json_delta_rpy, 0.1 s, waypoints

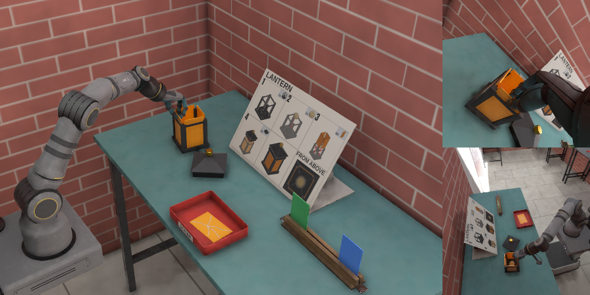R 607 169 125, 13 -5 -99, 97 -20 14, 0, tips 13 32 104, 19 43 106, 3 43 105. Base. Camera -208 -1207 1101, 48 67 -57, 81 -59 0

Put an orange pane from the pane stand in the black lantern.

{"arm": {"position": {"x": 0.5, "y": -0.4, "z": -2.0}, "rotation": {"roll": 0.0, "pitch": 0.3, "yaw": -0.3}, "grip": 0.01, "thumb": {"thumb_x": 0.0, "thumb_y": -1.1, "thumb_z": 0.0}, "index": {"index_x": 0.0, "index_y": 0.8, "index_z": -0.1}, "middle": {"middle_x": 0.0, "middle_y": 1.0, "middle_z": 0.0}}, "base": {"forward": -0.2, "left": 0.6, "turn_left": 0.0}}
